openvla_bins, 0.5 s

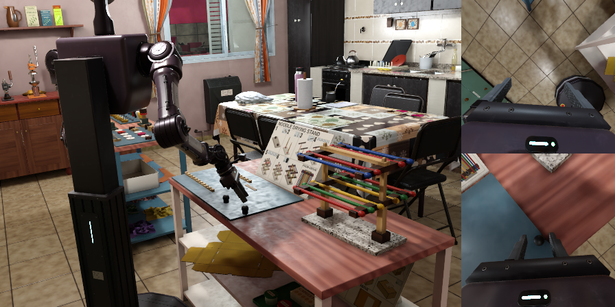R 55 173 1740, 55 82 18, -11 28 -95, 46. L -735 -12 2176, 2 91 41, 94 13 -32, 110. Base. Camera 725, -5 -96 -27

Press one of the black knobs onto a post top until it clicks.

128 137 130 127 127 128 106 128 128 128 128 128 128 255 128 128 128
